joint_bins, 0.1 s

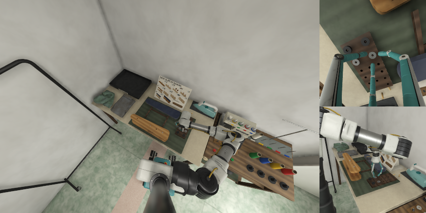R joints 69 42 -101 117 64 -76 61, 462 -120 862, 0 0 -100, 94 33 0, 40, tips 0 -26 199, 23 13 200, -23 14 200. Torso joints 484. Base. Camera 42 7 1993, 48 12 -87, 23 -97 0

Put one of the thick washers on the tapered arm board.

128 128 128 128 128 128 128 59 128 128 128 128 128 128 128 128 128 128 128 128 128
